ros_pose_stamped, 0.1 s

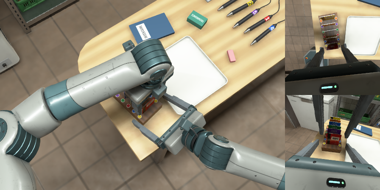R 654 156 48, 49 69 -53, 82 -58 0, 116. L 661 167 106, 0 0 -100, 81 -58 0, 74. Camera 369 138 936, 35 5 -94, 17 -99 0
right_pose: {position: {x: 0.6545, y: 0.1556, z: 0.0478}, orientation: {x: -0.778, y: -0.401, z: -0.429, w: 0.223}}
right_gripper: {position: 0.1158}
left_pose: {position: {x: 0.6615, y: 0.1670, z: 0.1059}, orientation: {x: -0.889, y: -0.457, z: 0.000, w: 0.000}}
left_gripper: {position: 0.0742}

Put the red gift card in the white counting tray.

right_pose: {position: {x: 0.6612, y: 0.1652, z: 0.0266}, orientation: {x: -0.776, y: -0.402, z: -0.432, w: 0.222}}
right_gripper: {position: 0.1117}
left_pose: {position: {x: 0.6619, y: 0.1665, z: 0.0887}, orientation: {x: -0.889, y: -0.457, z: -0.001, w: 0.003}}
